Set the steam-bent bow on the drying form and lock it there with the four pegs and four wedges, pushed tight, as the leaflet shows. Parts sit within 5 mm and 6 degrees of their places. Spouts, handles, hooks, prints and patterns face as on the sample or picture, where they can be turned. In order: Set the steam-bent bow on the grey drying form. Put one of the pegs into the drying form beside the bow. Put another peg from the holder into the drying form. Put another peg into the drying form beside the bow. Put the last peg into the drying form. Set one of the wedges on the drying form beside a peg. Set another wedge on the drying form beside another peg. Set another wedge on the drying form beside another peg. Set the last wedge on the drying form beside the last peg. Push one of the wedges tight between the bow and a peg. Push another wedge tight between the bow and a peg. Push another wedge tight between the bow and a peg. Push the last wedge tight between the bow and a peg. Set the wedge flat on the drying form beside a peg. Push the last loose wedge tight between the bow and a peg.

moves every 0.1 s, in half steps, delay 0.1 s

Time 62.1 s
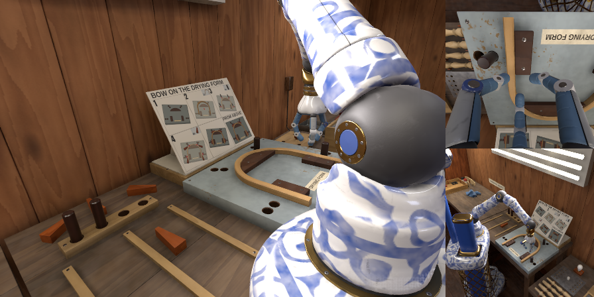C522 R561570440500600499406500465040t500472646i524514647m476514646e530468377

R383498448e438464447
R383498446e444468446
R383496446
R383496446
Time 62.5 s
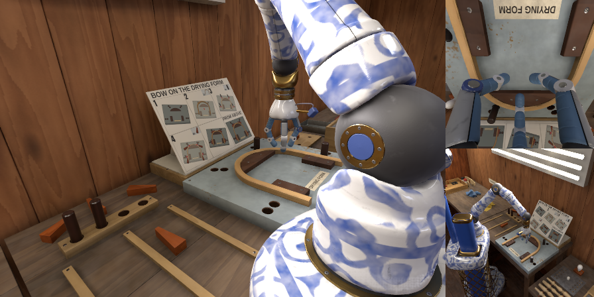C522 R536570429500600499406500465040t500472646i524514647m476514646e518460365

R383498446
R383498446
R385498448500500502500
R381496445e458494448
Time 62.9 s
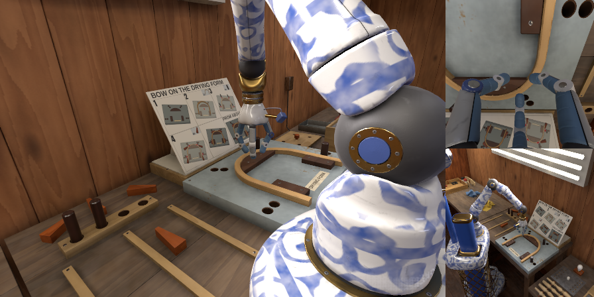C522 R512569417500600499406500465040t500472646i524514647m476514646e509456354

R381496445
R381498445
R385498448
R383498446
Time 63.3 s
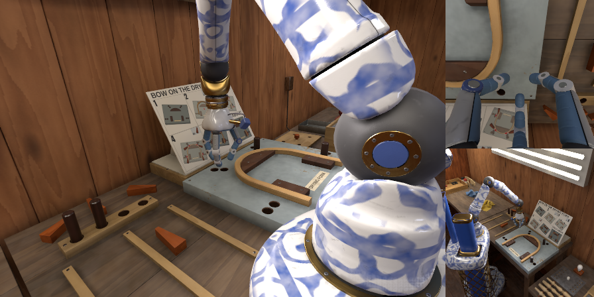C522 R487568406500600500406500465040t500472646i524514647m476514646e501456343

R383498446
R383498446500500502500e458514460
R383498448e456518462
R385498446e459522465
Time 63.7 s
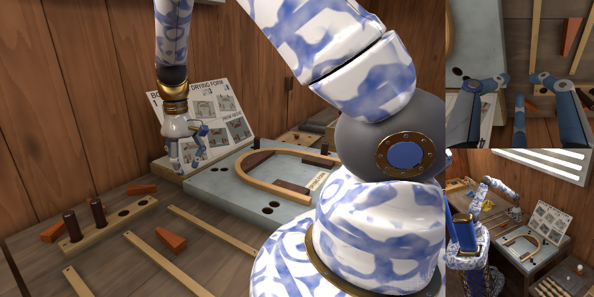C522 R462568395501600500406500466040t500472646i524514647m476514646e492459335

R383498446
R385498446
R383498446
R385498448
